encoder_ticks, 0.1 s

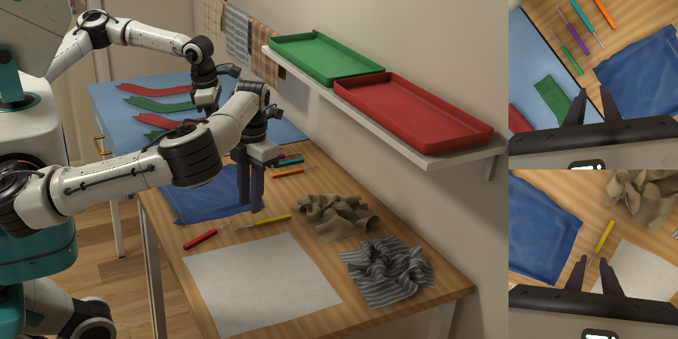R joints 112 28 -107 84 -70 86 34, 511 -143 846, -1 0 -100, 31 -95 0, 30. L joints 113 35 -110 87 -76 76 22, 553 171 846, 16 -7 -98, -46 -89 -1, 30. Torso joints 198. Base. Camera 96 -1138 1554, 34 80 -50, 92 -39 0
3318,2364,827,3001,1254,3025,2439,30,3332,2441,802,3040,1189,2910,2296,30,198,0,0,2048

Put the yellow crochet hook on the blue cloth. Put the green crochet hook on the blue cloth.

3308,2344,820,2950,1251,3023,2470,30,3321,2409,790,2981,1177,2893,2369,30,198,0,0,2048
